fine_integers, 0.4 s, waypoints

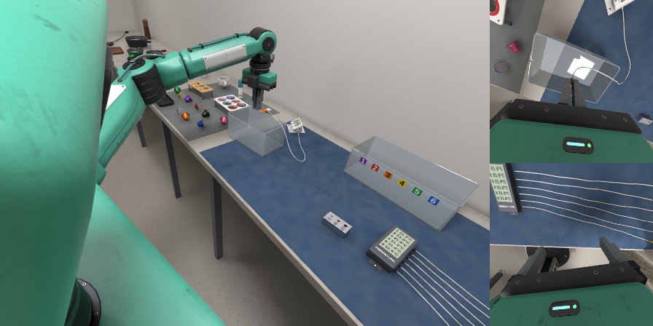R 451 -380 994, 0 0 -100, 0 -100 0, 110. L 739 346 971, 0 0 -100, 8 -100 0, 4. Base. Camera 103 -141 1327, 61 51 -61, 66 -75 4
45088,-37956,99429,-31403,5,35,11000,73891,34569,97101,-31390,-1275,-76,437,0,0,0

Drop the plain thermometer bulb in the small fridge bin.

45082,-38012,99421,-31407,5,19,11000,73891,34569,91101,-31392,-1279,-73,0,27,-12,-6
